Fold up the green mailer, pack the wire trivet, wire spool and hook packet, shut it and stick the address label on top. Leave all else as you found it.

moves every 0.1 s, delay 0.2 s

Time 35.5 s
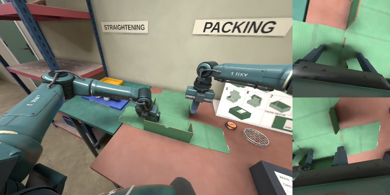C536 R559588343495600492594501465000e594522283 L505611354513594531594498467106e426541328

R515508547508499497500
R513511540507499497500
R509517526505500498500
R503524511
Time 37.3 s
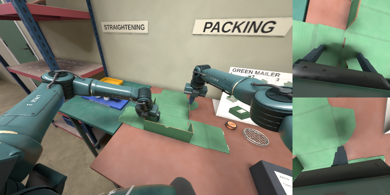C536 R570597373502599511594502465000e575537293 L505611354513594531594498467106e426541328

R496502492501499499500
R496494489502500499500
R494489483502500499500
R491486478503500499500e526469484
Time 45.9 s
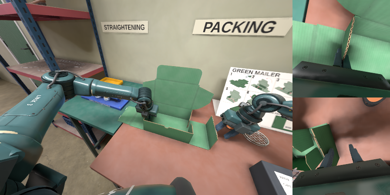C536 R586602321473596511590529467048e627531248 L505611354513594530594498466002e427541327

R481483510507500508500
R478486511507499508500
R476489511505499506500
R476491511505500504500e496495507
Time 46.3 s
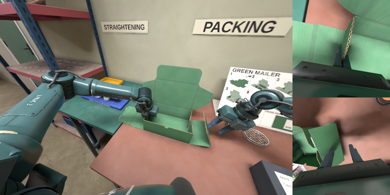C536 R579597323469594517589535469048e627530248 L505611354513594530594498466002e426541327

R475494511504500503500
R475496511504500502500
R475499510503500501500
R477501509502500500500
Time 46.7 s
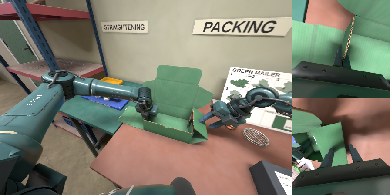C536 R568591328461589525586545474048e626529250 L505610354513594530594498466002e426541327

R478502507502499500500
R480503507502499500500
R484503506502500500500
R487503505e495496507
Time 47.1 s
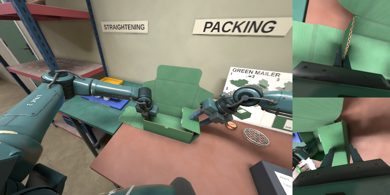C536 R558590331460587529585547476048e623528256 L505610354513594530594498466002e426541327

Re497497504
R498502501
hold
hold
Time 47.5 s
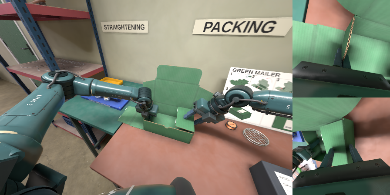C536 R552591333461587531585547477048e620527259 L505611354513594530594498466002e426541327

R500503502499500496500
R500505503497501490500
R499507504495503484500
R499508505494504481500
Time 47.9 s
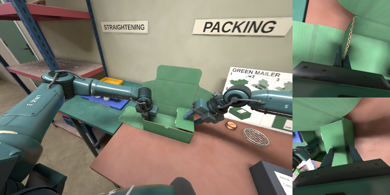C536 R552591332462587530586545477048e620527260 L505611354513594530594498466002e426541327

R500509505494504479500e467478527
R501511505494504479500
R502515505496504481500
R503518505497503484500
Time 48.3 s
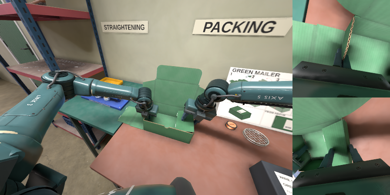C536 R552595334492597523594515469048e609519270 L505611354512594530594498466002e426541327

R505520505498503488500
R506520504498502491500
R508519505499502493500
R509518506500501494500
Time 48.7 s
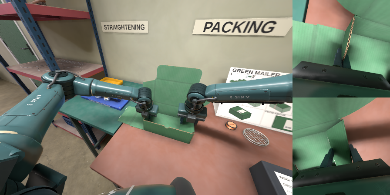C536 R553602335515597519593493464048e597517279 L505611354512594530594498466002e427541327

R508514506500501495500
R508511505500501497500
R506506504500501498500
hold
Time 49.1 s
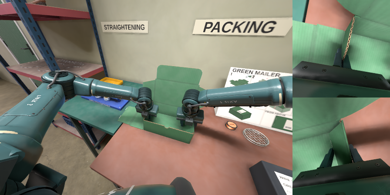C536 R556608337522596518592486462048e593520283 L505611354513594530594498466002e427541327

hold
R503502501
R503502501500500500460
R503501501501500500500
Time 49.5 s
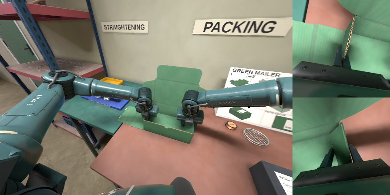C536 R557609337523596518591485462048e592520283 L505611354513594530594498466002e427541327

R505500500503500500500
R504501501504499501500
R503501500505499501500
R504502500506500500500
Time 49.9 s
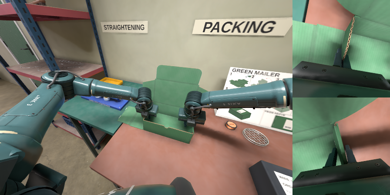C536 R558608337521595522592488463023e594520282 L505611354513594530594498466002e426541327

R505503500505501498500
R505505501504501496500e501504500
R504506501503501496500e502508501
R503507501502501497500e501508502
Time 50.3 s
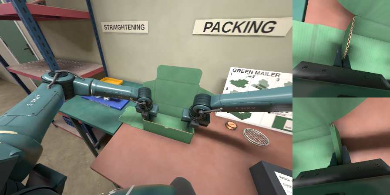C536 R559608337512595530594499465009e600519278 L506611354513594530594498466002e426541327

R502509502501500498500e499505503
R502513501
R503517501
R503520500
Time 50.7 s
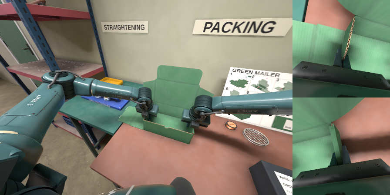C536 R559608337511594532594501465009e603522277 L505611354513594530594498466002e427541328

R503522500
hold
hold
hold
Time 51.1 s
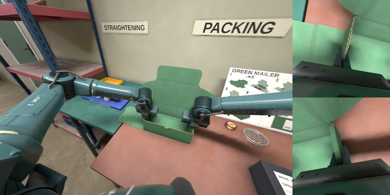C535 R559609338512594533594501465009e603523278 L506611355513594530594498466002e427541328

R503522500499500498505
R503522500499500498504
R503521500
R504521501
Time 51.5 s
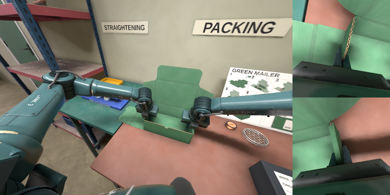C535 R559609338512594533594500465013e603523278 L506611354513594530594498466002e427541328

hold
R504521501
R504521501502500498500
hold
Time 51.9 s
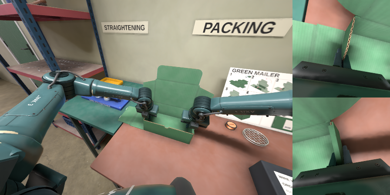C535 R559610337512594531594500465013e602523278 L506611355513594530594498466002e427541328

hold
hold
L497513499500499501540
L497510499500499501540
